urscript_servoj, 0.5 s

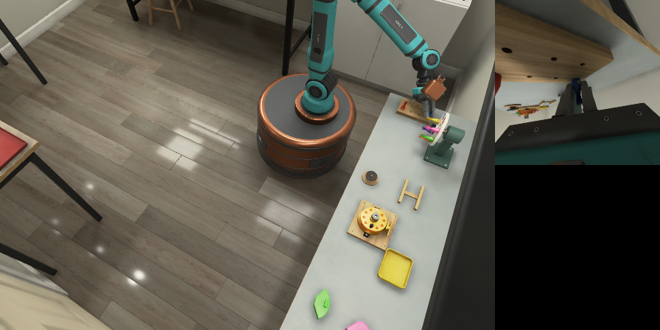R joints 8 -12 132 -58 37 86, 579 -184 839, 46 -58 -68, 79 62 0, 15. Base. Camera 330 -1342 1952, -26 46 -85, 89 45 -3
servoj([0.1329, -0.2053, 2.3086, -1.0172, 0.6437, 1.4985])
rq_move(220)
set_base([0.000, 0.000, 0.0000])

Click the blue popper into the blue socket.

servoj([0.1319, -0.2135, 2.2979, -1.0053, 0.6566, 1.4897])
rq_move(255)
set_base([0.000, 0.000, 0.0003])
